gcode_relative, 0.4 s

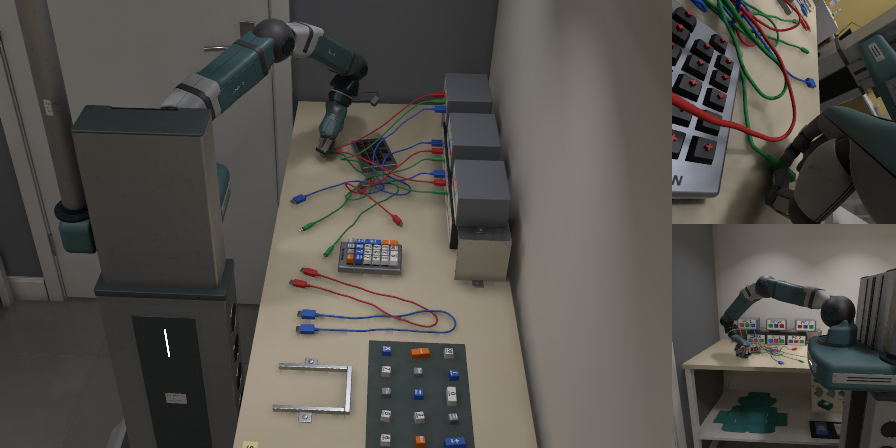R 485 -292 1, 6 22 -97, -95 30 1, 0, tips 18 36 106, 19 56 108, 7 44 69. Base. Camera -1397 -424 1184, 80 4 -60, 6 -100 0

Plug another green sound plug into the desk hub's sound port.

G91 G1 X-29.3 Y38.2 Z1.9 A0.0 B-0.1 C1.8 S0.0
M100 (thumb) -0.8 -5.0 2.1
M100 (index) -0.1 3.3 1.1
M100 (middle) 0.1 0.1 -4.6
